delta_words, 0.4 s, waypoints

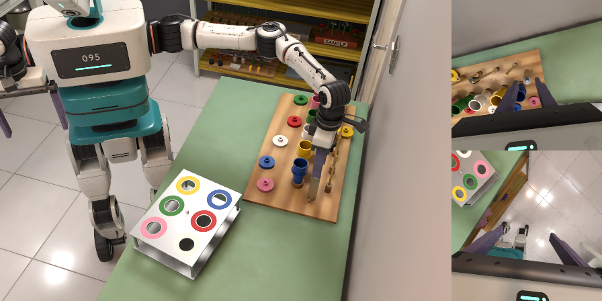R -489 738 805, 0 100 0, -98 0 -21, 128. L 257 903 814, 0 100 0, -39 0 -92, 46. Base. Camera 1055, -1 72 70, 100 1 0

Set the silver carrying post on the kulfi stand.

R right 0 L left 2 down 74 near 1 tipaway 0 B500500500
